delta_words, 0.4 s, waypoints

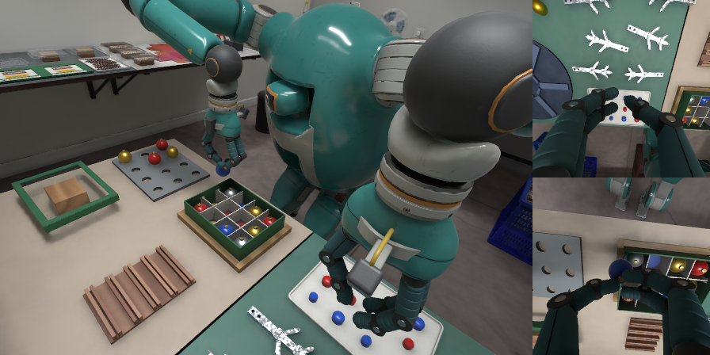R -73 372 565, -2 100 1, 83 2 -55, 1, tips 0 -10 129, 12 9 130, -12 6 130. L 126 270 165, 0 100 0, -74 0 67, 7, tips 0 13 146, 12 -12 147, -12 -12 146. Base. Camera 478, 6 58 82, 100 -10 0

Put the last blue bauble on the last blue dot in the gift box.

R right 50 down 10 near 50 tipnear 1 cw 3 close 1t500501499i500497498m500500500 L right 0 close 1t500500500i500500499m500500500 B500500500
